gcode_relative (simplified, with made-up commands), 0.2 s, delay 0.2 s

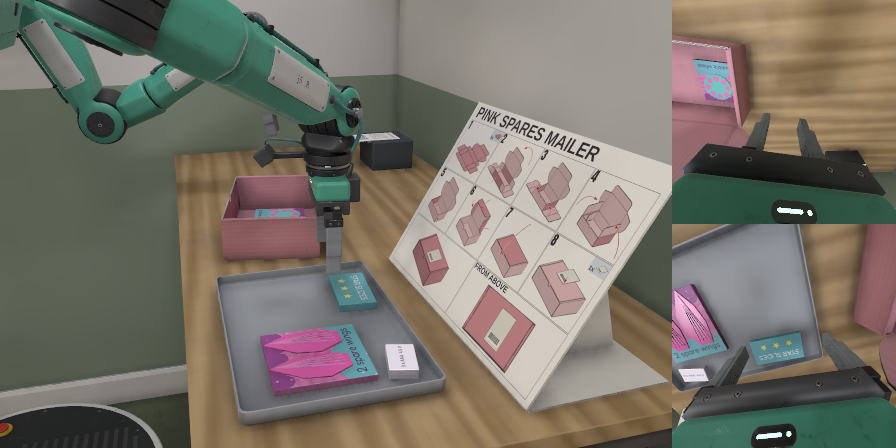R 586 -300 74, -1 0 -100, 11 99 0, 110. L 585 192 156, 17 -4 -98, 26 96 0, 41. Base. Camera 387 -1108 436, 24 90 -36, 97 -26 0

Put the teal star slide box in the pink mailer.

T1 G91 G1 X-0.5 Y-1.0 Z0.0
T2 G91 G1 X-0.4 Y-0.1 Z0.3
